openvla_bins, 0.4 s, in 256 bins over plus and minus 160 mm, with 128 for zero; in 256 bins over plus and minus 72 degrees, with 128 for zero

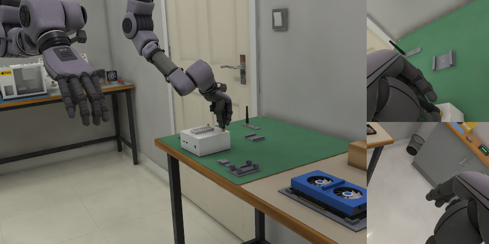R -198 -18 776, 7 96 26, 68 15 -72, 96, tips 15 -12 123, 26 105 124, 5 106 125, -16 106 122, -40 102 103. L 144 3 1382, 8 96 26, -60 25 -76, 14, tips 15 -32 124, 22 -61 125, 5 -62 125, -11 -40 66, -27 -38 59. Base. Camera 475, -7 -96 -26

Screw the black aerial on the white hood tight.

128 128 128 128 128 128 255 128 128 128 128 128 128 128 128 128 128 128 128 128 128 128 128 127 129 122 49 107 16 128 129 128 127 131 128 128 133 128 128 128 128 128 128 128 128 128 128
